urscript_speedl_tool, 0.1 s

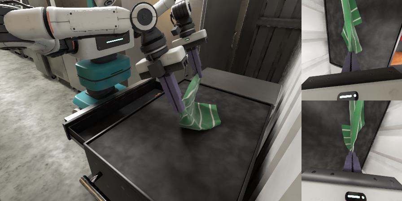R 84 279 410, 40 91 -12, 82 -41 -40, 3. L 203 278 651, 34 91 -25, -82 42 40, 3. Base. Camera 1382, 0 53 85, 100 0 0

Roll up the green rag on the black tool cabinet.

speedl(in_tool([-0.036, 0.099, -0.077, -0.48, -0.16, 0.26]), a=5) # right
rq_move(246) # right
speedl(in_tool([0.051, -0.163, -0.033, 0.40, 0.13, 0.25]), a=5) # left
rq_move(245) # left
set_base([0.000, 0.000, 0.00])
